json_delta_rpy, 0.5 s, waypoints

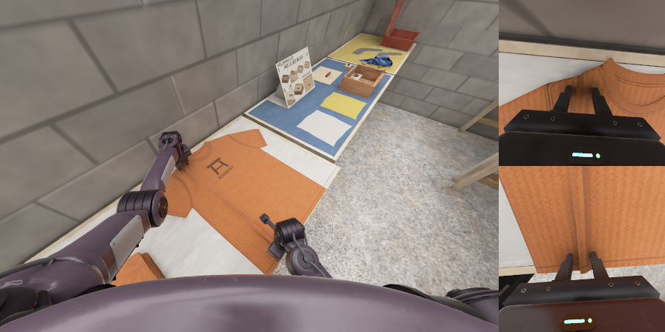R 269 -110 14, 1 1 -100, 76 -65 0, 33. L 663 348 15, 10 11 -99, 76 -65 0, 39. Base. Head 0 52. Camera 128 0 705, 61 0 -79, 0 -100 0

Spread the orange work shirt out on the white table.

{"right": {"position": {"x": -0.2, "y": -0.2, "z": -2.4}, "rotation": {"roll": 0.0, "pitch": 0.1, "yaw": 0.0}}, "left": {"position": {"x": -1.7, "y": 0.2, "z": -4.2}, "rotation": {"roll": 0.0, "pitch": 0.1, "yaw": -0.5}, "grip": 0.30}, "base": {"forward": 0.0, "left": -0.1, "turn_left": 0.0}, "head": {"pan": -0.2, "tilt": 0.0}}
